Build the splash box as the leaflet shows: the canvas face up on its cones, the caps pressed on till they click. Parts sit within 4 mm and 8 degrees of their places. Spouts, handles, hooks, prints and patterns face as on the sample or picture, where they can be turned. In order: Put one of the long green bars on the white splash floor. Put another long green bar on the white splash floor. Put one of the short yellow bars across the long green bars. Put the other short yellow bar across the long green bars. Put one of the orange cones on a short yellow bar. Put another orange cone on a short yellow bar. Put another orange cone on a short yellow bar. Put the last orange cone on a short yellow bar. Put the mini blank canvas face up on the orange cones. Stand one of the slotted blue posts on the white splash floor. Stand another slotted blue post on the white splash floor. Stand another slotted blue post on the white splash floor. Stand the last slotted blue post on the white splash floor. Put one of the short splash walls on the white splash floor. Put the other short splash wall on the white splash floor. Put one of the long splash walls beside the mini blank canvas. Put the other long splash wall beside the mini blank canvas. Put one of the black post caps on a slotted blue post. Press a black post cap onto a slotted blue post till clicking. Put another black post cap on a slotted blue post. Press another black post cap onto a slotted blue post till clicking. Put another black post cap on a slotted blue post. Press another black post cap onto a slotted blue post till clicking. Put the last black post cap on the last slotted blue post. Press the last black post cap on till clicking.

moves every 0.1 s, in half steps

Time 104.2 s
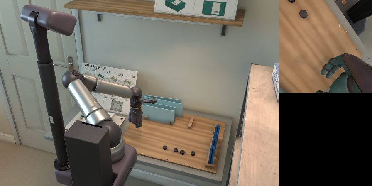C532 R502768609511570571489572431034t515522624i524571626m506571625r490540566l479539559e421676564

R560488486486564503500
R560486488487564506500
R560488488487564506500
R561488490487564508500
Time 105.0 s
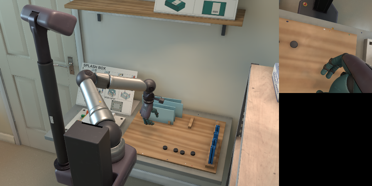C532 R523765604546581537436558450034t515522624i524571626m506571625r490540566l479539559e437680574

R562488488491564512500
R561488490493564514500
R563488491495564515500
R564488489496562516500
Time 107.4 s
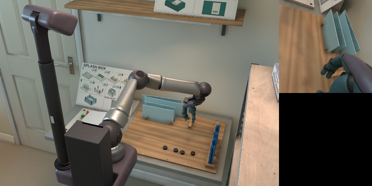C532 R574757594510598482451521584034t515522624i524571626m506571625r490540566l479539559e499682575

R577486481513562505500
R580486480515564505500
R580488478516564504500
R583488477516564502500
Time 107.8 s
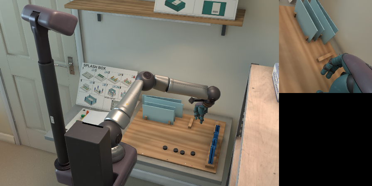C532 R587755591501599488484512598034t515522624i524571626m506571625r490540566l479539559e508681570

R587488476515562499500
R590488475515562499500
R589490477513558498500
R583494477513552498500
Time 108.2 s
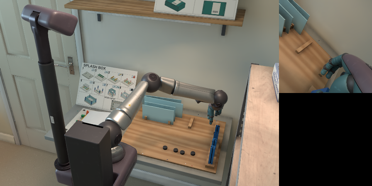C532 R602753587498600496519504598034t515522624i524571626m506571625r490540566l479539559e515681566

R570500483510538497500
R554504486506524496500
R533504491503512497500
hold
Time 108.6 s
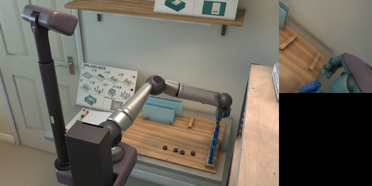C532 R611754586499600500533501594034t515522624i524571626m506571625r490540566l479539559e520682563

hold
hold
hold
hold
hold
R496498499
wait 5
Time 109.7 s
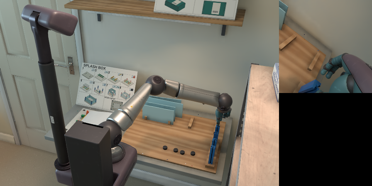C532 R611754585500600500534500594034t515522624i524571626m506571625r490540566l479539559e520683563

Re505484491
Rt500503500i500497500m500499501e507474486
R492484497t500505499i500497499m500499500e504458482
R485468499t500501500i500498500e491454488
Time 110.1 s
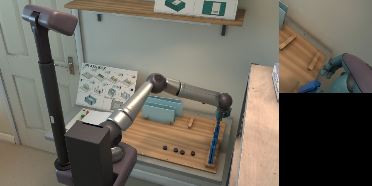C532 R611753585500600500534500594029t515525624i524569625m506570625r490540566l479539559e521679561

R461454503500498500500t501508498i499496499m500496499
R429450508497496501500t500499500i500500501m500499500
R392460512497492501500t500507499i500497500m500497500
R360472515495488502500t499497501i500501500m500500501
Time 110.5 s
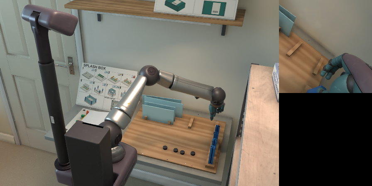C532 R599746587499600499531501595023t515529623i524567625m506568625r490540566l479539559e512669563

R341488517492482504500
R332500518490476503500
R330510517488470504500
R330516517485466505500e386468514
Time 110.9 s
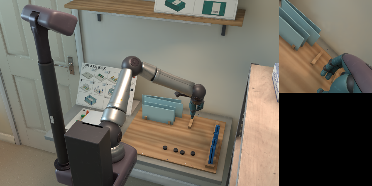C532 R575746590499600495520505598027t515526624i523568625m506568626r490540566l479539559e492659567

R332518518483458507500e390476511
R331520520479452505500
R336518519478446503500
R338518518476442502500
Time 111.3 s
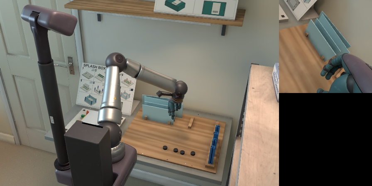C532 R543750593500598482490518598027t515526624i523568625m506568626r490540566l479539559e474655568

R347518517475440499500
R358516517474438497500
R369514514474438495500
R378514513475438493500
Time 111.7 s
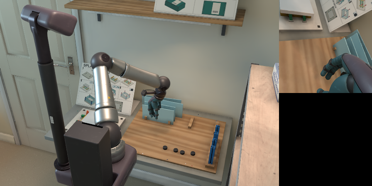C532 R519752596511594469457533584027t515526624i523568625m506568626r490540566l479539559e457654567

R385514512476438491500
R390514511478438490500e408516484
R393512508479438488500
R397512507479438486500
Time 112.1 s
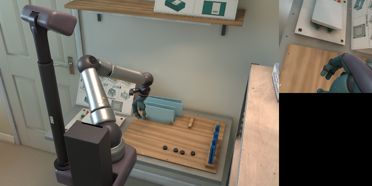C532 R504754598527589464436545562027t515526624i523568625m506568626r490540566l479539559e441656564

R400512506481438482500
R404512506483438481500
R407510505484438479500
R409510503487440478500
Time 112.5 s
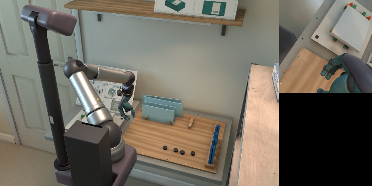C532 R486756599552580470424559527027t515526624i523568625m506568626r490540566l479539559e426659558

R412510502489440477500
R413512500491438478500e410532444
R415512501492438476500
R415512501494438476500
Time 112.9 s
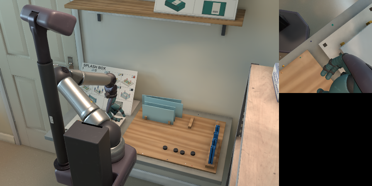C532 R472758601570571488429570496027t515526624i523568625m506568626r490540566l479539559e411663549

R415512499496438475500
R418512498501438475500
R418512496503438475500
R420512499504438476500
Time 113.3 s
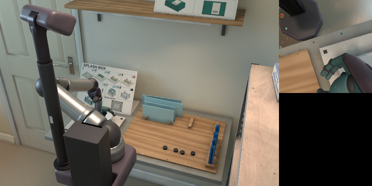C532 R458760602579559515445579473027t515526624i523568625m506568626r490540566l479539559e399667536

R420514499505438474500
R420518499507438475500
R420520497511438476500
R420524497512438479500
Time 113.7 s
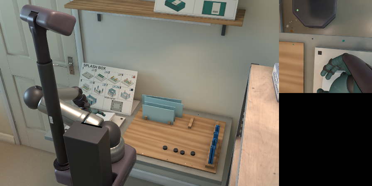C532 R444763603575547546470587461027t515526624i523568625m506568626r490540566l479539559e390672521

R420528497514440479500
R419534500516440480500
R425542501517442483500e480532433
R434550500516446485500e487520453
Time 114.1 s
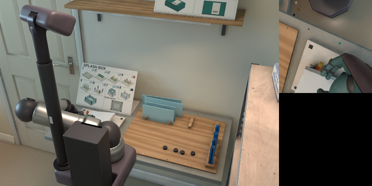C532 R430768605559533573494593463027t515526624i523568625m506568626r490540566l479539559e385679507

R451552499512458490500e491518471
R467552499508472495500e491526488
R481540500505484498500
hold
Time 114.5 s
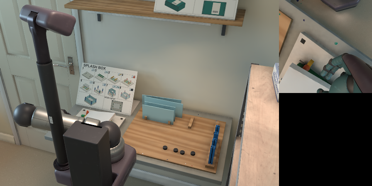C532 R424776605548527584503594467027t515526624i523568625m506568626r490540566l479539559e383683504

hold
hold
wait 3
R504498499
R506500500
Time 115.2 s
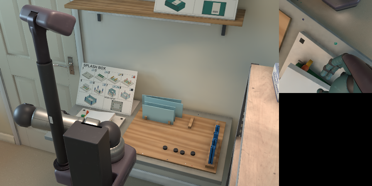C532 R424776605547527584503595468027t515526624i523568625m506568626r490540566l479539559e383683504

hold
hold
hold
R506504506
R510510512
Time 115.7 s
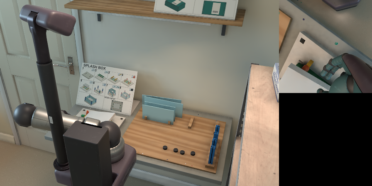C532 R424777605547527584503595468027t515526624i523568625m506568626r490540566l479539559e383683505

R512516519
R513516524
R516512527
R516508527499502502500
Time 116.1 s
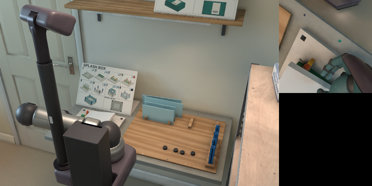C532 R426779609547527584503595467027t515526624i523568625m506568626r490540566l479539559e383685509

R518504528
R516500527t500506500i500495500m500493500
R512498519504500499500t500511500i500489500m500489500
R505498508508498496500t500504500i500496500m500498499
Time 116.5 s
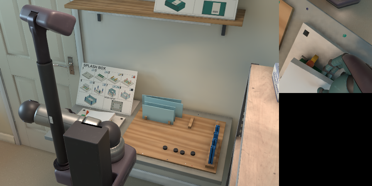C532 R429780614548527583503595468018t515530624i523563625m506563626r490540566l479539559e384686514

R502500501513498494500t501505498i500500499m500499498r500500499l500500499
R501500496513496492500t502515494i499497498m500495496r500500497l500500498
R501498498513496494500t503524490i498491496m499489495l501500497
R503496499512498496500t502521491i498489496r500500497
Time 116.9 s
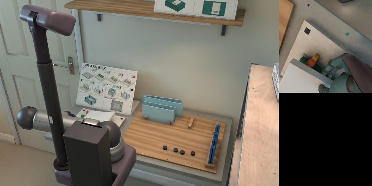C532 R429780614547520586507596474012t515535623i523563624m506563624r490540563l479539558e382692510

R501496498508498496500t502521492i499488496m499487495r500500497l501501497
R503496499
R503492499504500499500r500500497l500500498
R503488499507500505500t503522491r500500497l500500498
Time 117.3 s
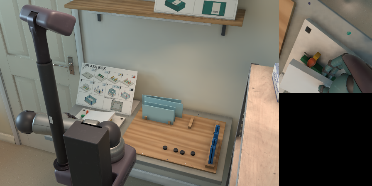C532 R429779614547516587508597478011t515534623i524561624m506561624r490540560l479540555e382695507

R501482498509500510500
R501478498512498515500r500501498l500501498
R503476499511500517500
R503476499510500519500
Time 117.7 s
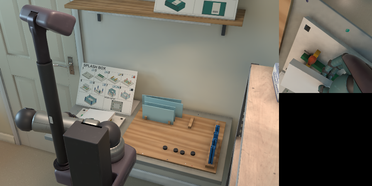C532 R429776614546514588502599483011t515534623i524561624m506561624r491541557l479541552e382690507

R503478499509500516500r499501499l500501499
R503480497506500513500
hold
Ri498491497m500490496r500501499
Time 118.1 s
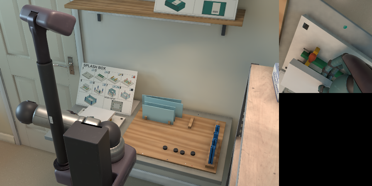C532 R429773614545514588494599487011t515534623i524561624m506560624r490542557l478542551e384682509

hold
hold
R493498502503498497500
R484500503506498494500
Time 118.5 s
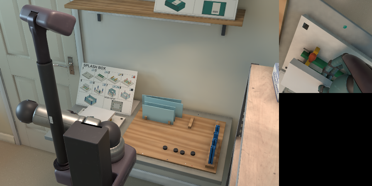C532 R429773614545514588493599487011t515534623i523561624m506561624r490542556l478542551e384682509

R473502503
R471504502
R478508503
R484514503
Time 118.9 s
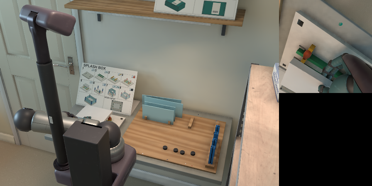C532 R424773615544511589496599490011t515534623i523561624m506561624r490542556l478542551e382690504

R493518502t501523491r500501500e497516501
R498520499e499514508
R503518499e499512504
R503514499
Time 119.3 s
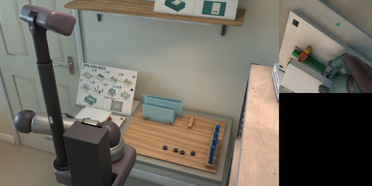C532 R423777615544511589496599490011t514534623i523561624m506561624r490543556l478542551e382692504

R501512498
R501508498
hold
hold
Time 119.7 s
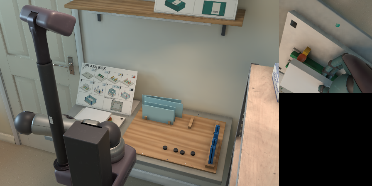C532 R423778615544511589496599490011t515535623i523561624m506561624r490543556l478542551e381694505

hold
Rt501517494i499493498m500492497
Rt500506498i500497499m500497499
Rt500499500i500501500m500501500
Rt500497500i500503500m500503500
Rt500496500i500505500m500505500
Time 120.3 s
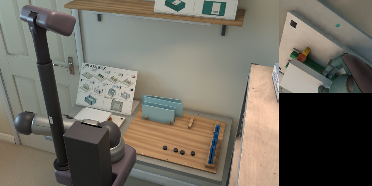C532 R423779615544511589496599490015t515532624i523563624m506563624r490543556l478542551e381694505

Rt500491500i500509500m500508500r500498503l500499501
Ri501506501m500506501r500497504l500498505
Rt500495501i501502501r500498506l500499504
R503500499499500502500l500499503
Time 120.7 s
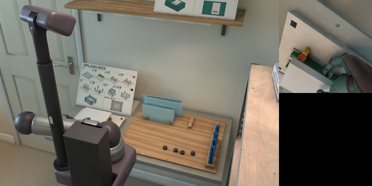C532 R423778615544511589496599490031t515524624i524570625m506570625r490540560l478540555e381694504

R501500496494500504500i500499500l500500502
R500498494488500509500r500500502
R498494489481500512500r500500502l501500502
R495492485476500513500i500501500r500500502
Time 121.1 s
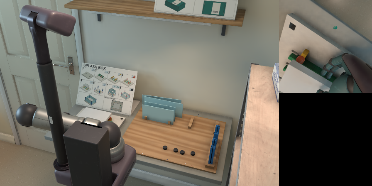C532 R423779614543519588491598483031t514524625i524569625m506570625r490540564l478540557e383686509

R492492480473500516500r500500502l501500502
R491488478471500515500r500500502
R494472481479500511500
R501456485487502506500l500499501
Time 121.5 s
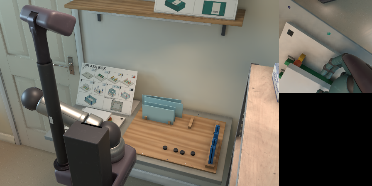C532 R421776611541535584484594469031t514524625i524570625m506570625r490540566l479540559e389671517

R505454491492512505500
R509462493492526505500
R514468497489536507500
R520470497487542508500t501498500i500501500m500501500e502500511
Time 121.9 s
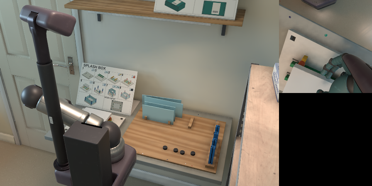C532 R423770610551541575476591466031t514524625i524570625m506570625r490540566l479539560e391667515

R533468497485548512500
R546468495484556515500i500501500
R559468496485560518500m500501500
R570470495484564520500
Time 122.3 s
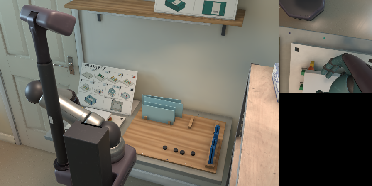C532 R431766608568552552458585469034t515522625i524571625m506571625r490540566l479539560e393665521

R580472495486564522500
R587476495487566523500
R593478495491566524500
R598482493493566525500
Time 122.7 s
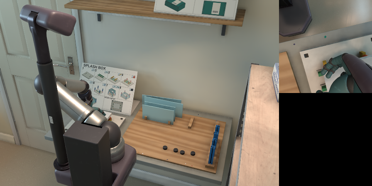C532 R446762606574565520438576483034t515522625i524571625m506572625r490540566l479539560e400661532

R603484493495566526500
R609486493497566526500e572474573
R614486490501566526500e579474571
R619488490504566525500e582474566
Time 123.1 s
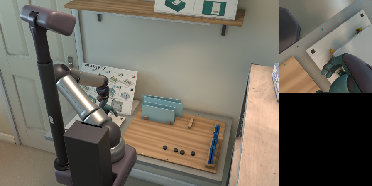C532 R461761605567574495426567506034t515522625i524571625m506572625r490540566l479539560e412657544

R621488489506564525500
R626488488508564524500
R631488486511564523500
R636488483513566522500
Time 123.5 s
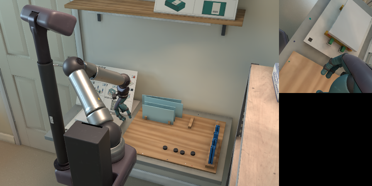C532 R482759602550583476425555537034t515522625i524571625m506572625r490540566l479539560e427653555

R641488481515566523500
R647488481516566521500
R654488479519564518500
R659488479520564516500
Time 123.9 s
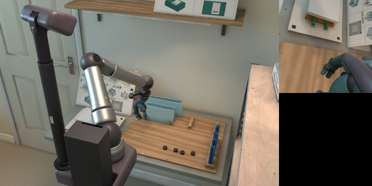C532 R508758599525592469442540571034t515522625i524571625m506572625r490540566l479539560e446652563

R666486475522564514500
R671486475523566513500
R678486473524564509500
R683488471523562506500
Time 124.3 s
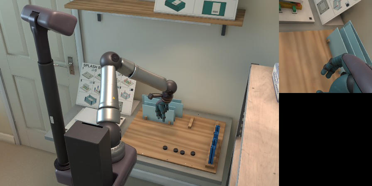C532 R536756596508597475471526592034t515522625i524571625m506572625r490540566l479539560e467653567

R685488471524560504500
R685486471523556502500
R683486471522554499500
R683488471522550499500
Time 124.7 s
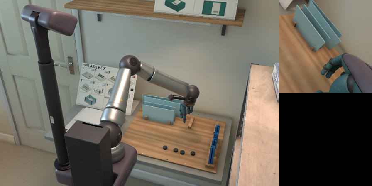C532 R567754592499599487503514599034t515522625i524571625m506572625r490540566l479539560e490658567

R683490471520546499500
R680490472518542496500
R669494474515536495500
R651498478512532496500
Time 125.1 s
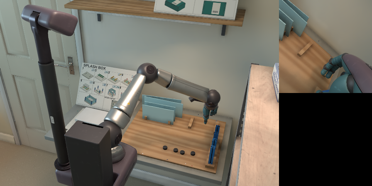C532 R597753587498600496527504596034t515522625i524571625m506572625r490540566l479539560e510666563

R619504483508522496500
R585510488506514496500
R547508494503506497500
R520504497
